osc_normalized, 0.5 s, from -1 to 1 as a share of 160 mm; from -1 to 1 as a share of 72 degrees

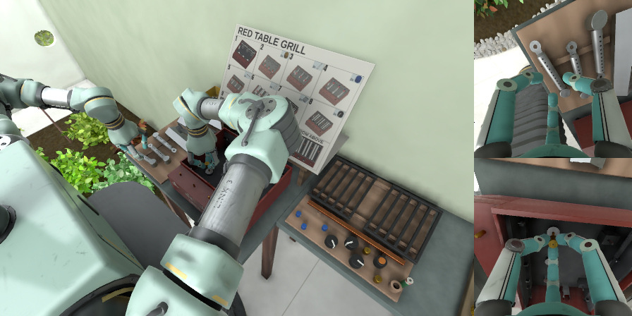R 418 150 65, 0 0 -100, 91 -41 0, 11, tips 0 -13 146, 12 7 146, -11 6 146. L 304 396 54, 12 1 -99, 99 12 12, 38, tips 0 27 147, 23 -13 146, -23 -13 146. Base. Camera 147 -286 676, 44 47 -77, 67 -74 -7

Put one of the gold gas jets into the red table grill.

[0.000, 0.005, -0.046, 0.000, 0.000, 0.000, 1.00, 0.000, 0.000, 0.000, 0.000, 0.000, 0.000, 0.000, 0.000, 0.000, 0.000, 0.000, 0.000, 0.000, 0.000, 0.000, 0.47, 0.000, 0.000, 0.000, 0.000, 0.000, 0.000, 0.000, 0.000, 0.000, 0.000, 0.000, 0.000]
